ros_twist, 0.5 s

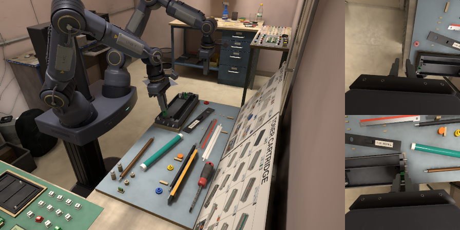R 424 2 123, 19 0 -98, 1 -100 0, 11. L 500 344 166, 1 -1 -100, 1 -100 1, 18. Base. Camera 818 -738 636, -36 75 -55, 91 42 -2

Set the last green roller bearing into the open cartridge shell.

right_twist: {linear: {x: 0.002, y: 0.005, z: -0.026}, angular: {x: 0.00, y: -0.01, z: -0.01}}
right_gripper: {position: 0.008}
left_twist: {linear: {x: 0.000, y: 0.000, z: 0.000}, angular: {x: 0.00, y: 0.00, z: 0.00}}
left_gripper: {position: 0.018}
cmd_vel: {linear: {x: 0.000, y: 0.000}, angular: {z: 0.000}}
